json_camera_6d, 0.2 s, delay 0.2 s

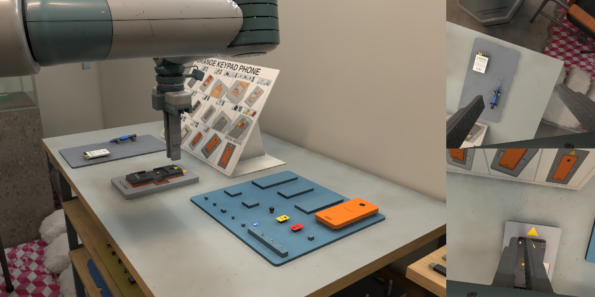R -127 14 1002, 0 95 33, 54 28 -79, 13. L -455 -253 1157, -1 94 33, -87 -17 47, 128. Base. Camera 402, 0 -94 -33
{"right": {"position": [-0.127, 0.014, 1.002], "rotation": [0.841, -0.175, 0.511, 0.541, 0.276, -0.795], "gripper": 0.013}, "left": {"position": [-0.455, -0.253, 1.157], "rotation": [-0.495, 0.282, -0.822, -0.869, -0.167, 0.466], "gripper": 0.128}, "base": [0.000, 0.000, 0.000]}

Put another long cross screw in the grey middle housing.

{"right": {"position": [-0.121, 0.005, 1.003], "rotation": [0.841, -0.175, 0.512, 0.541, 0.276, -0.794], "gripper": 0.013}, "left": {"position": [-0.454, -0.253, 1.157], "rotation": [-0.495, 0.283, -0.821, -0.869, -0.167, 0.467], "gripper": 0.128}, "base": [0.000, 0.000, 0.000]}
